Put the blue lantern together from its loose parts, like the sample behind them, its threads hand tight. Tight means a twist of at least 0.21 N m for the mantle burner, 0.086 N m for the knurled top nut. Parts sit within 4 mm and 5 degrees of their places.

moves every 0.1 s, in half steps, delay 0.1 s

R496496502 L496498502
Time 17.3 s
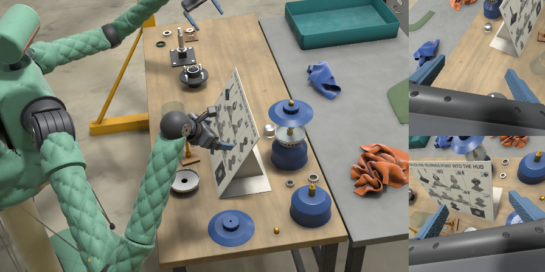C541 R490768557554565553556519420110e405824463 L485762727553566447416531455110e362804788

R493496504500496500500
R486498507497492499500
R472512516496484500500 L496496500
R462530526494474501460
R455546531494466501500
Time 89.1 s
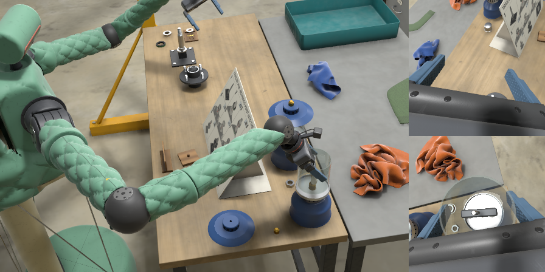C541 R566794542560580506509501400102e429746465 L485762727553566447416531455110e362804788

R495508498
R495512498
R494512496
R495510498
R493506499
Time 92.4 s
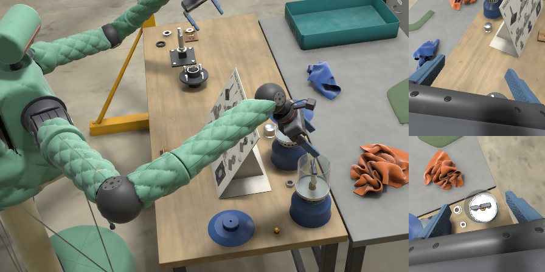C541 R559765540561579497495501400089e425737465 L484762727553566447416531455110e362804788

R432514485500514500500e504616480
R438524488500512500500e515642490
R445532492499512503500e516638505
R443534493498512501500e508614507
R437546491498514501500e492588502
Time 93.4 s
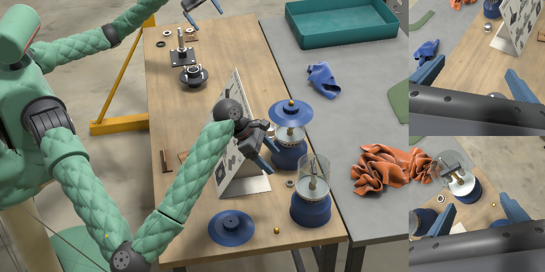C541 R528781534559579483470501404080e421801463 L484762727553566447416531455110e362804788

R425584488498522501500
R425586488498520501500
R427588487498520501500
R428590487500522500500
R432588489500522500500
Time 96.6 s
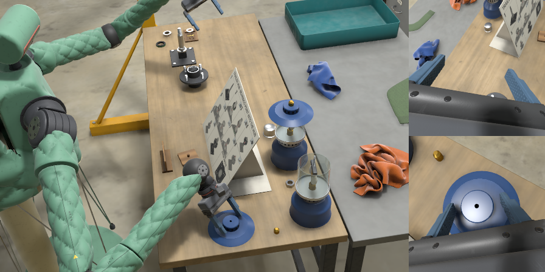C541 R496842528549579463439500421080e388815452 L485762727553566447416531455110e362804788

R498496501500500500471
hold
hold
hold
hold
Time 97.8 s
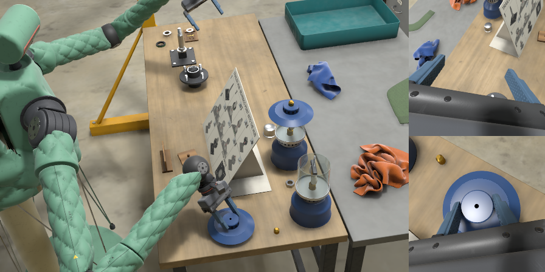C541 R496837527548579463439500421056e388815452 L485762727553566447416531455110e362804788

R498442501
R498456501
R498470501
hold
hold
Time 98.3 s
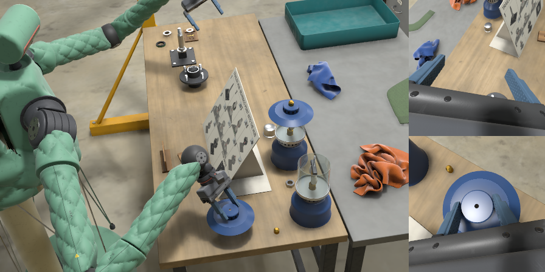C541 R496827528548579463439500421056e391814453 L485762727553566447416531455110e362804788

R496496500499500498500
hold
hold
R498484501500498500500
R501470502500494500500e514482497
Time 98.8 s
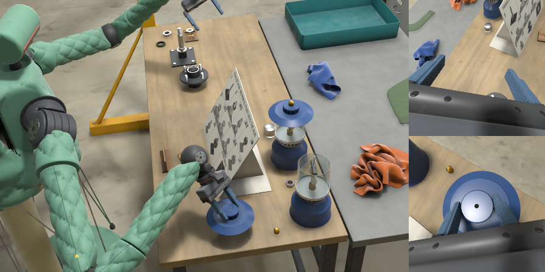C541 R496827527549579463439500421056e391814453 L485762727553566447416531455110e362804788

R504446503500490500500e519478497
R511426504500486500500e527476500
R523408506500482500500e539468503
R534402510500480500500e548458503
R546398511499478498500e553448503
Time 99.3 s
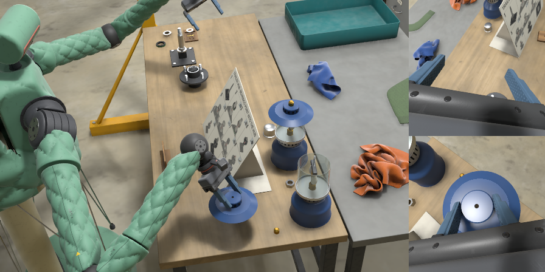C541 R500810528552579469449500414056e395810453 L484762727553566447416531455110e362804788

R553404512499476498500e554444505
R562408512499476498500e556436505
R567412513500478500500e560428508
R572418515500478500500e555424506
R575424516501478497500e553420512
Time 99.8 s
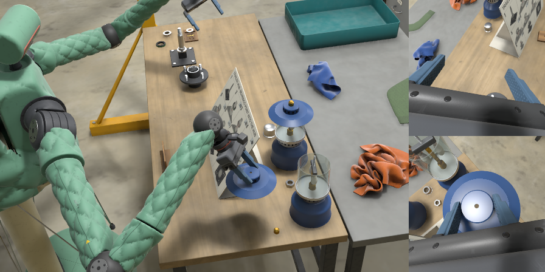C541 R516787532557579480467500406056e408797455 L485762727553566447416531455110e362804788

R580430516501476497500e548416512
R581434515499478498500
R589438516499478498500
R591444517501478497500
R593456516501476497500
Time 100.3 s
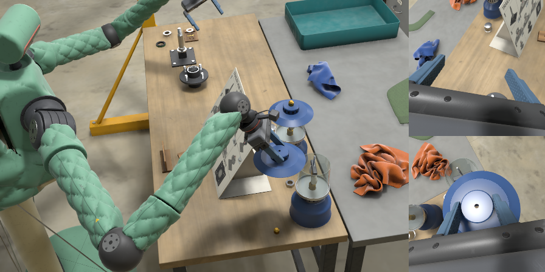C541 R538771537560579492487500401056e420776458 L485762727553566447416531455110e362804788

R596466517499476498500
R591488517500480500500
R581508515500482500500
R552530510501484497500
R522544504501488497500
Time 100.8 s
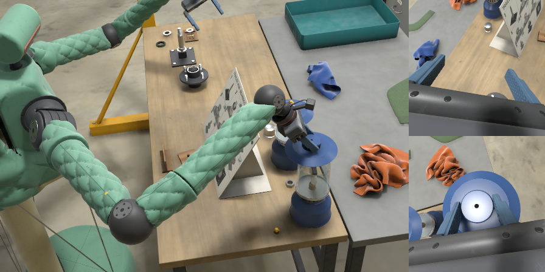C541 R562768541561579504506500400056e429756464 L485762727553566447416531455110e362804788

R502552499e506510504
R496548500e506510504
R496538500
R496526502
R495512503
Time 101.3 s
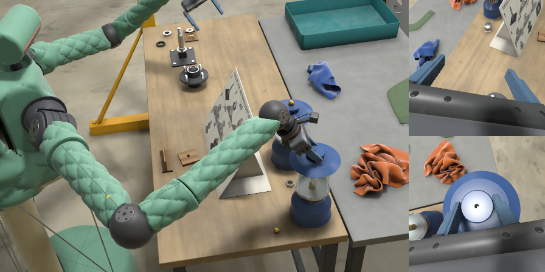C541 R564780541561579506510501400056e429760464 L485762727553566447416531455110e362804788

hold
R496496500
hold
hold
hold
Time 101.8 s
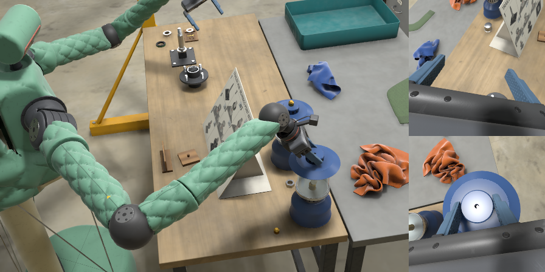C541 R564782541561579506510501400056e429760464 L485762727553566447416531455110e362804788

R496498502
R496504500
R496508500
R496510500
R496510502
R496508502
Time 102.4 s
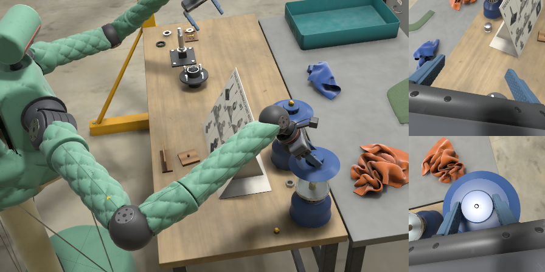C541 R564784541561579506510501400056e429761463 L485762727553566447416531455110e362804788

R496506500
R496506500
hold
hold
R496498502500500500519
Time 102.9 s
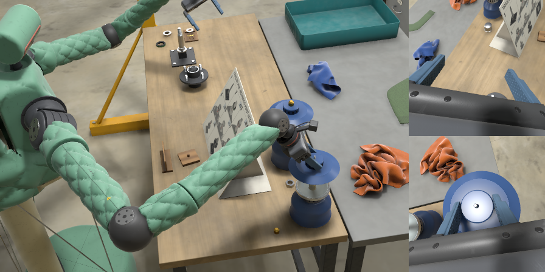C541 R564787541561579506510500400056e428762463 L485762727553566447416531455110e362804788

hold
hold
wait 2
R496494500
hold
hold
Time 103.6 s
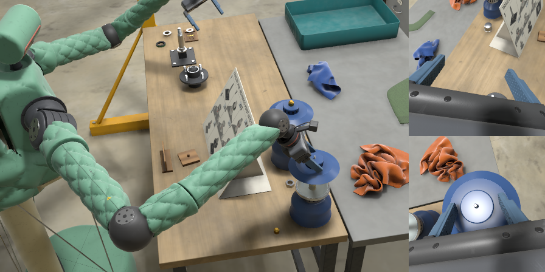C541 R564787541561579506510500400075e428762463 L485762727553566447416531455110e362804788

hold
R496484502
R496470502
R494454501500494500500
R491448500498488501500
R485456496500478504500
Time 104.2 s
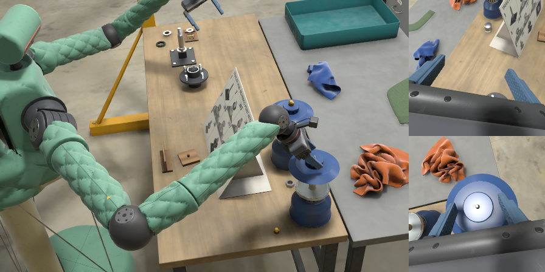C541 R563782541561579507511500401075e429761463 L485762727553566447416531455110e362804788

R477466494499468507500
R468482489499464507500
R464490487496462506500
R462498486496462506500
R462500487497462508500
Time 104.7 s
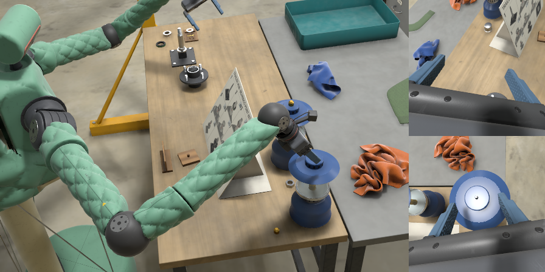C541 R558776539553582521538500407075e426765461 L485762727553566447416531455110e362804788

R462502486497462508500
R462504486496462506465
R461508484496464506500
R462510486494462505500
R463510485494462505500
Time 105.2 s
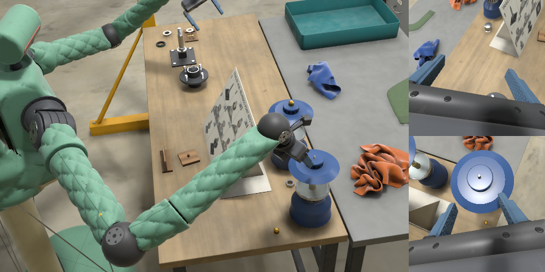C541 R549778535538586534567500425069e422773459 L485762727553566447416531455110e362804788

R463512485494462505500
R463514485494462505500
R463516485494464505500e502486499
R465516484494464505500e503486501
R465518484493462504500e503492501
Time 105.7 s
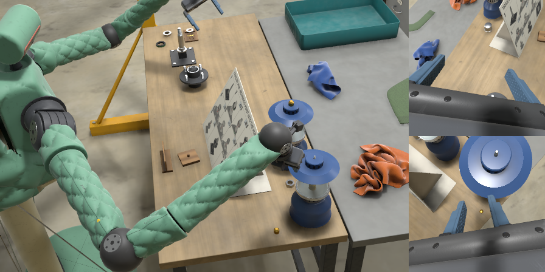C541 R540782530522589540588500452040e420777458 L485762727553566447416531455110e362804788

R466516486492462502500
R466518486492462502500
R469520487492464502500
R470522484492462502500
R470522486492462502500
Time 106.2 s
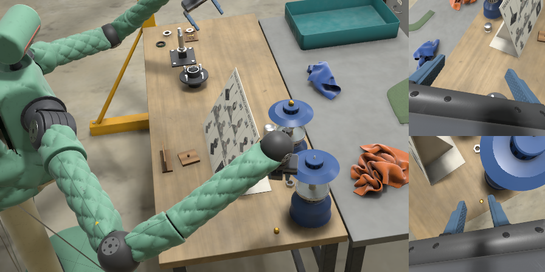C541 R532788526507592538599499484040e419779457 L485762727553566447416531455110e362804788

R470522486492462502500
R472526485491462500500
R475526486491464500500
R476528487493462499500
R479526488493462499500
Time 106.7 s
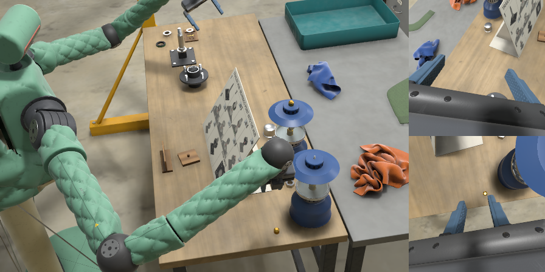C541 R526795522494595531598500518040e418781457 L485762727553566447416531455110e362804788

R479528488492462497500
R481530489492464497500
R484532490494464496500
R487532491494462496500e502482499
R489532492493462495500
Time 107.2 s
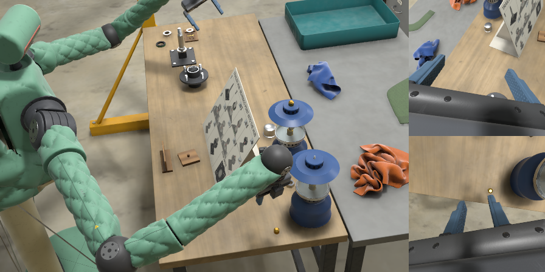C541 R522804519487597522587500550040e416783457 L485762727553566447416531455110e362804788

R491532496493464495500
R494532496493464495500
R496532497495462494500
R500532500496462496500
R503532501495464494500
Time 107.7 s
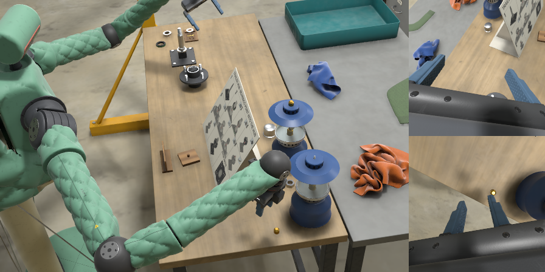C541 R521814517486598512565500576040e416783456 L485762727553566447416531455110e362804788

R505534502495462494500
R506532504496464493500
R509530504498464492500
R510528506498462492500
R513528507498462492500
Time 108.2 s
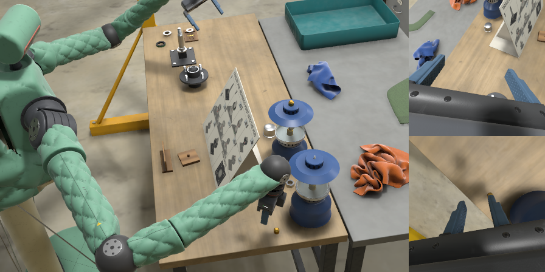C541 R523823517489599504536500593040e417782457 L485762727553566447416531455110e362804788

R513528509498464492500
R516526510498464492500
R517524512498462492500
R520522513500464491500
R517522512500466491500
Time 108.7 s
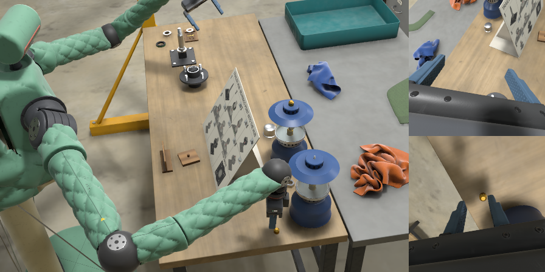C541 R528831520495600500503500600040e419778458 L485762727553566447416531455110e362804788

R513514509501474493500
R508508507500482496500
hold
hold
hold
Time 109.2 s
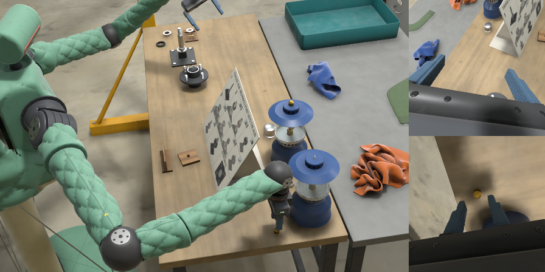C541 R531836522500600500482500598040e421776459 L485762727553566447416531455110e362804788

R496504502
R496514502
R496528500502500499500
R496538500
R496538500
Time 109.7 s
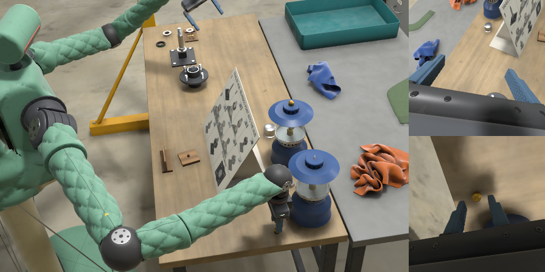C541 R531841522500600500482500598040e421776459 L485762727553566447416531455110e362804788

R496526502
R496516500
R496506500
hold
hold
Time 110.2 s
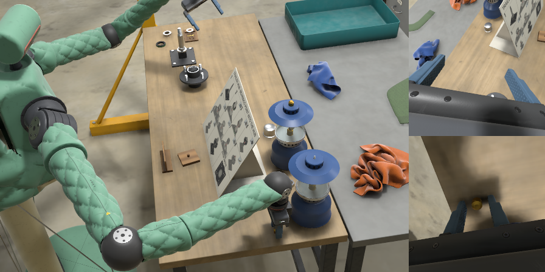C541 R531847522500600500482500598040e421776459 L485762727553566447416531455110e362804788

R496496502500498500472
hold
R497496499500500500500
hold
R496494500
R496494502500500500493
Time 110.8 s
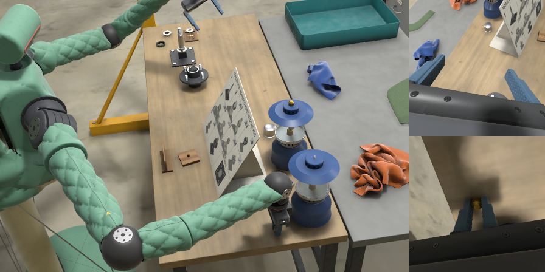C541 R531847522500600501482499598017e422776459 L485762727553566447416531455110e362804788

R496490502500500500504
R496482500
R496470500
R496456500
R496452502
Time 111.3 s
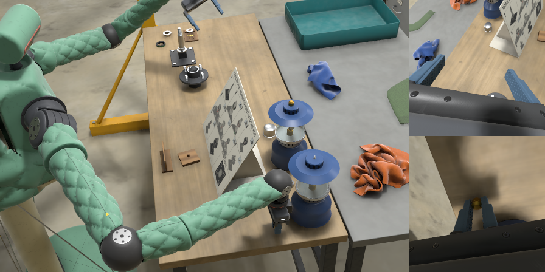C541 R531843522500600501482499598017e421776459 L485762727553566447416531455110e362804788

R496460502
R496474502
hold
hold
hold
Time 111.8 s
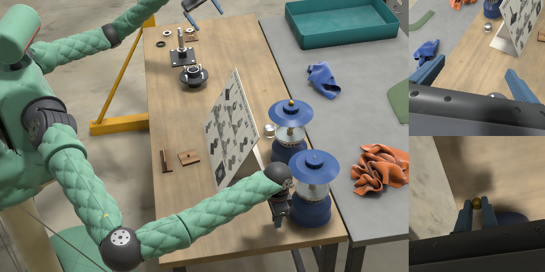C541 R531837522500600501482499598017e421777458 L485762727553566447416531455110e362804788

R495486498
R488472495
R477452489500502500500e496500497
R468434485500504500500e485508492
R467416483500506500500
R472402485500506500500
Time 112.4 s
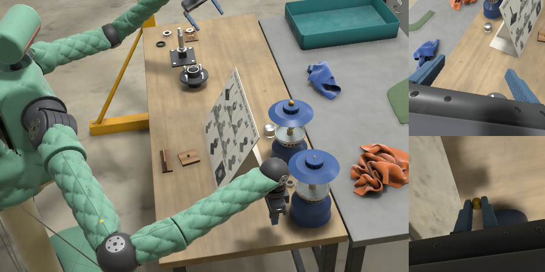C541 R528828520500600501484499599017e417781457 L485762727553566447416531455110e362804788

R486394494498506501500
R502392504498506501500
R521394516498506501500
R537402524500504500500
R547412532500504500500
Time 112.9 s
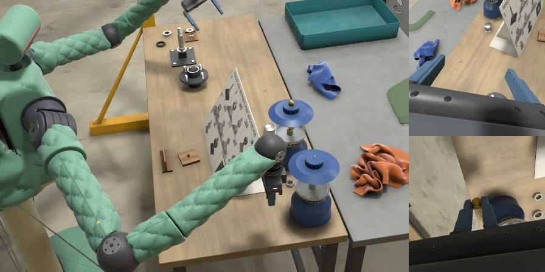C541 R527803519500600500489500599017e419777458 L485762727553566447416531455110e362804788

R556420537500506500500
R564426544499506498500
R571434547499506498500e570386564
R573442548499506498500
R576452549499506498500
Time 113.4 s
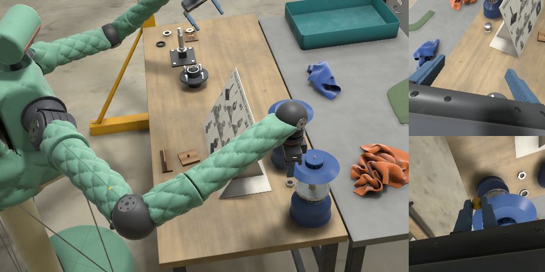C541 R543783529500600500494500600017e433751468 L485762727553566447416531455110e362804788

R572460547501506497500
R563472540
R544486530
R524496517499502498500
R507500505
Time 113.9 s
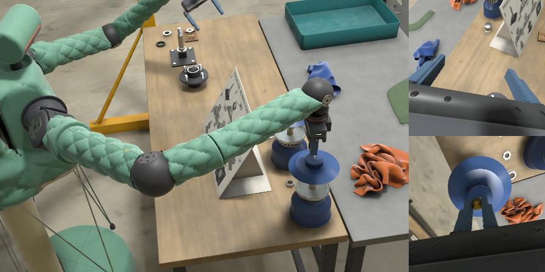C541 R560775541500600500498500600017e446733484 L485762727553566447416531455110e362804788

hold
hold
hold
R496502502
R495510503e516508514
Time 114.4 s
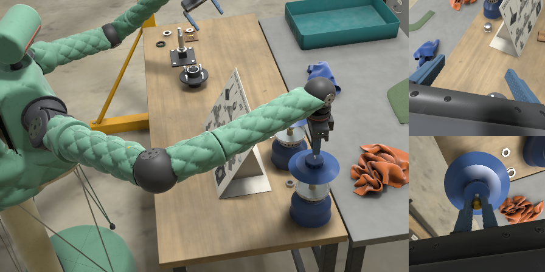C541 R562776541501600500499500600017e447732486 L484762727553566447416531455110e362804788

R494516501501500502500
R495520498
R496516500
R496510500
R496504500
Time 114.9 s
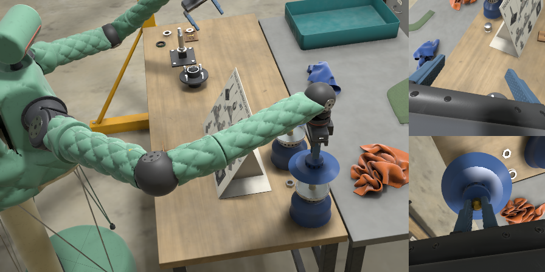C541 R562781541500600500499500600017e447735485 L485762727553566447416531455110e362804788

hold
hold
hold
R494496501
R494498501500508500500
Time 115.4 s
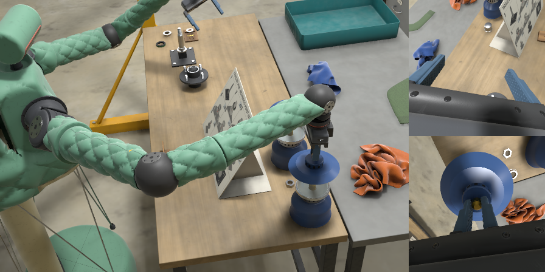C541 R562782541500600500499500600017e447735485 L485762727553566447416531455110e362804788

R495498503500544500500
R495498503500582500500
R496498502500604500500e513492518
R496498500500606500500
R496498500500608500500
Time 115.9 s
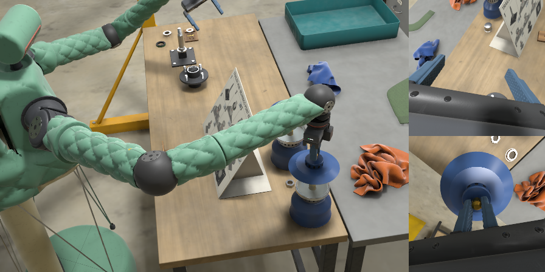C541 R562782541500600500555500584017e447734485 L485762727553566447416531455110e362804788

R496498500500606500500e513490518
R496498502500606500500
R496498502500610500500
R496498500500608500500e513492518
R496498500500608500500
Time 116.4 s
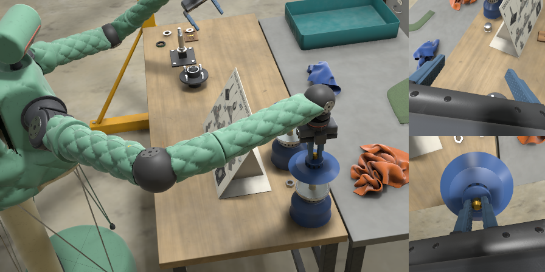C541 R562782541500600500600500502017e446732486 L485762727553566447416531455110e362804788

R496498500500606500500
R496498500500608500500
R496498500500606500500e512488519
R496500500500606500500
R496500500500608500500
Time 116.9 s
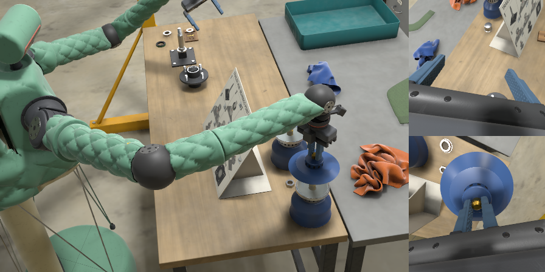C541 R562782541500600500559500420017e446730486 L485762727553566447416531455110e362804788

R496500500500610500500e514488520
R496500500500610500500
R496500500500606500500
R494500501500608500500e513486521
R494500501500608500500
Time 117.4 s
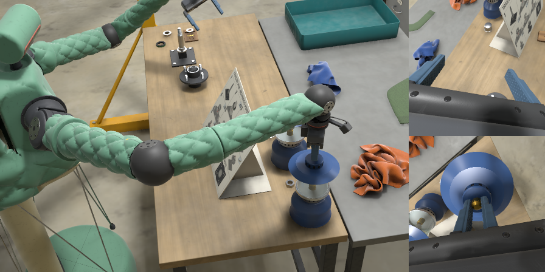C541 R562782541500600500466500406017e446727487 L485762727553566447416531455110e362804788

R494500501500608500500
R494500501499606503500e514484524
R494500501501606502500
R494500501501608502500
R494500501500606500500e514482524
